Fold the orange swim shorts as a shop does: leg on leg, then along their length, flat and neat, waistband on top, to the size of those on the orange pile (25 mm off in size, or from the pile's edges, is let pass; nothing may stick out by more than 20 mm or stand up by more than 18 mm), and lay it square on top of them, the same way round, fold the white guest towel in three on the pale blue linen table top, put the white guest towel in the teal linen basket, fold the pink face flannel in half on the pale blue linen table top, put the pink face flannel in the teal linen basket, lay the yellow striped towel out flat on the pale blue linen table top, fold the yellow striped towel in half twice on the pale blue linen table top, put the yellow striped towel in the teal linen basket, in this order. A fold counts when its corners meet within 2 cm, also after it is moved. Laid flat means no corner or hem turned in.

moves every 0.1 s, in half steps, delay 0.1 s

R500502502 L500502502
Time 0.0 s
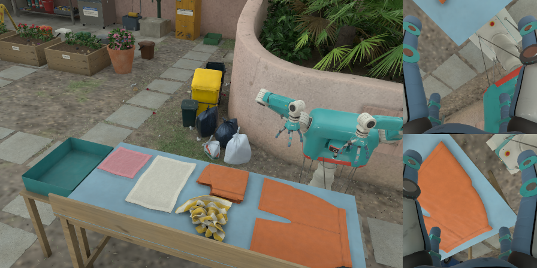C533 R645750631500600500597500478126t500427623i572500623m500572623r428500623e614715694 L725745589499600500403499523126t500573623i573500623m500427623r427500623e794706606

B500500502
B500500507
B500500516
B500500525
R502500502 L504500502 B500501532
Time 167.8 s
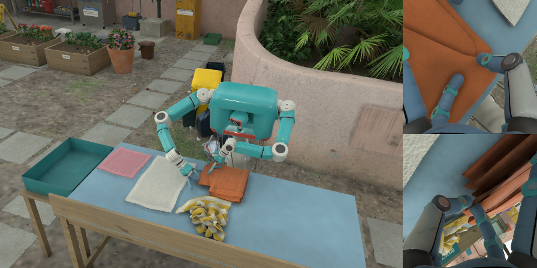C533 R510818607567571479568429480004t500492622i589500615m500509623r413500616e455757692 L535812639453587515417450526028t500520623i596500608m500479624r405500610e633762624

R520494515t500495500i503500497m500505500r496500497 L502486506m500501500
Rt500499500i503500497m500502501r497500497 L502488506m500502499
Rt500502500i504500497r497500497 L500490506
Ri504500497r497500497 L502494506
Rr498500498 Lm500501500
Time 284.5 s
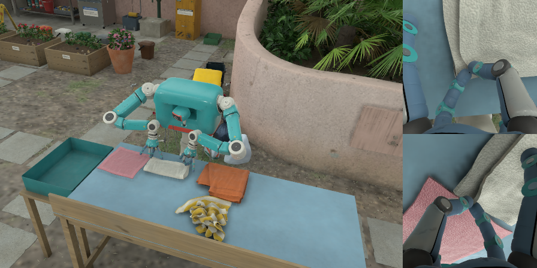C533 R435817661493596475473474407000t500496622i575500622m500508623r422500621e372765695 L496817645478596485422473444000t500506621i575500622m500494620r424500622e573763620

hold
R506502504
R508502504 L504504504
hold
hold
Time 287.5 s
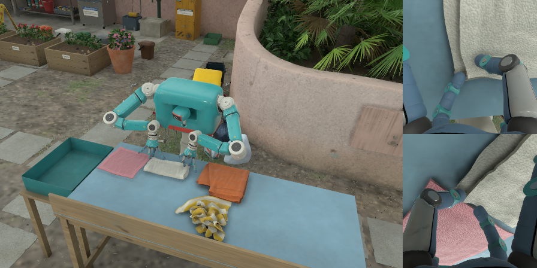C533 R435818662493596475473474407019t500484623i591500613m500516623r406500611e372766696 L496818645478596485422473444020t500517623i596500609m500483623r407500612e573763621

R506502504504500500500i504500497 L504504506502502498500
R506502506506500500500 L506502508504502494500
R506502508510500498500 L506502508506500492500
R506502510512500498500i503500497 L508502510506500490500
R506502510514500498500i503500497 L510502514508500488500
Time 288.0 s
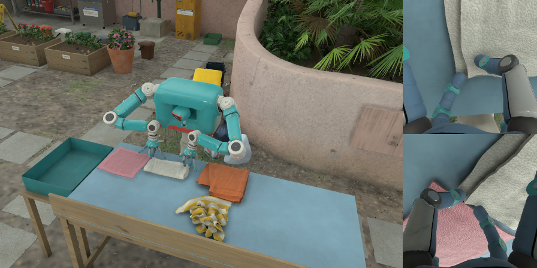C533 R435818662494598479472478406019t500484623i593500611m500516623r406500611e372765695 L497818646482597487421478444020t500517623i596500609m500483623r407500612e572763620

R506502512514498496500i503500497e488478502 L511502516508500488500
R506502514512498496500 L509502516506500490500
R507502516508500500500 L511502518504500494500e484504501
R509502520 L511502520
R511502522 L511502522
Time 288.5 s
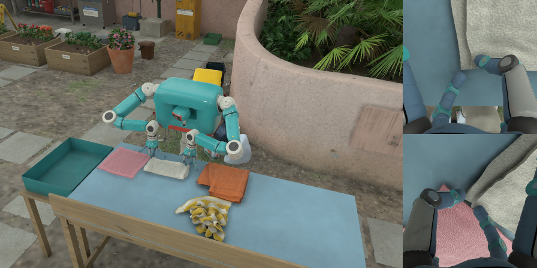C533 R435818665497599489472489405019t500484623i593500611m500516623r406500611e371763695 L499818649490599493419488442020t500517623i596500609m500483623r407500612e569763620

R509502522 L511504522
R507502518 L509504520
R506500514 L506502514
R506498510 L506498510
R508490508 L504492508
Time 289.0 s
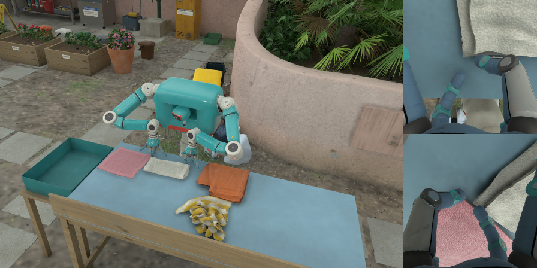C533 R436818669497599489472489405019t500484623i593500611m500516623r406500611e372765695 L500818653490599494419488442020t500517623i596500609m500483623r407500612e568765621

R510482506 L502484506
R510476504 L500476506
R510470504 L498470506
R512468504 L496468508
R512468504 L498470508
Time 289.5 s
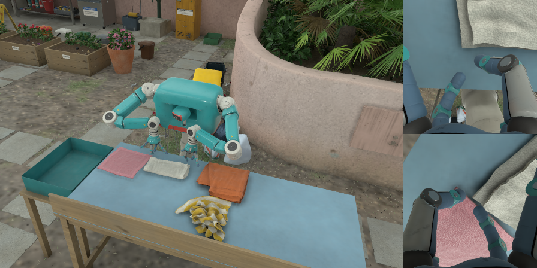C533 R437812670497599489472489405019t500484623i593500611m500516623r406500611e372763693 L500812654490599493419488442020t500517623i596500609m500483623r407500612e566762619

R510474504 L498476506500500498500
R508480504 L500482504
R508490504
L502498504
L504502504
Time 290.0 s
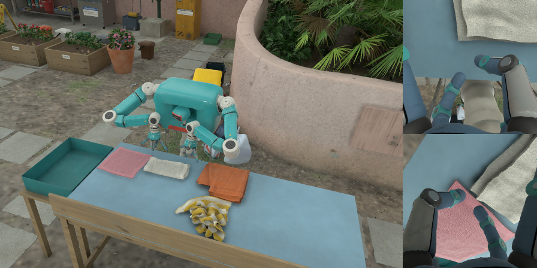C533 R439806670497599489472489405019t500484623i593500611m500516623r406500611e373760689 L499806655491599494419489442020t500517623i596500609m500483623r407500612e563759618

hold
R506502502 L502504502
R504502494502498500500 L498504494500498500500
R502502486 L492504486502496500500
R499504476502498500500 L487504478502496498500
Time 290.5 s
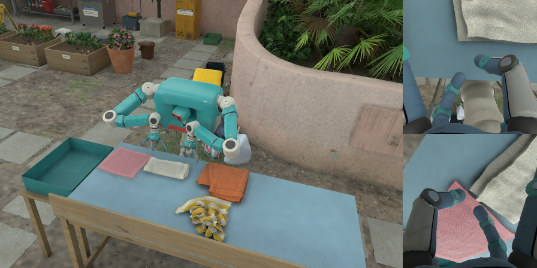C533 R439806669497599490473489404019t500484623i593500611m500516623r406500611e373760689 L498806654491599494419489442020t500517623i596500609m500483623r407500612e563759617

R499504470504496500500 L483504473502494498500
R499504464506496500500 L479504467502490496500
R499506458506496498500 L475506461502490496500
R497508456504496498500 L475508461504490496500e480498501
R495508458504494500500 L477508463504488498500
